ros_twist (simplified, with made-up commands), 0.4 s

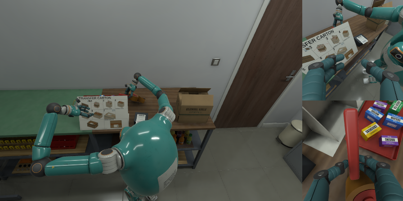R 568 -327 128, 12 49 -86, 97 -26 -1, 15, tips 0 -16 144, 12 17 147, -12 17 148. L 404 128 354, -1 -77 -64, -100 0 1, 40, tips 0 29 145, 12 -28 146, -12 -28 146. Base. Camera -401 406 1135, 50 -56 -66, -72 -69 4

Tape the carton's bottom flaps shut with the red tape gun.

right_twist: {linear: {x: -0.001, y: 0.001, z: 0.034}, angular: {x: 0.18, y: -0.07, z: -0.68}}
right_gripper: {position: 0.001}
right_thumb: {thumb_x: 0.000, thumb_y: 0.000, thumb_z: 0.000}
right_index: {index_x: 0.000, index_y: 0.000, index_z: 0.000}
right_middle: {middle_x: 0.000, middle_y: 0.000, middle_z: 0.000}
left_twist: {linear: {x: 0.000, y: 0.000, z: 0.000}, angular: {x: 0.00, y: 0.00, z: 0.00}}
left_gripper: {position: 0.040}
left_thumb: {thumb_x: 0.000, thumb_y: 0.000, thumb_z: 0.000}
left_index: {index_x: 0.000, index_y: 0.000, index_z: 0.000}
left_middle: {middle_x: 0.000, middle_y: 0.000, middle_z: 0.000}
cmd_vel: {linear: {x: 0.000, y: 0.000}, angular: {z: 0.000}}
